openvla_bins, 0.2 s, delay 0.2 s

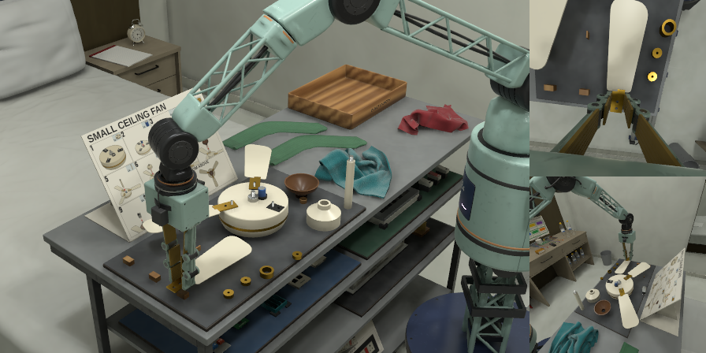R -190 224 1601, -1 86 51, 76 34 -56, 29. Base. Camera 1885, 0 -86 -51

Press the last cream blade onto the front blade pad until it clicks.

134 107 122 128 95 109 23 128 128 128
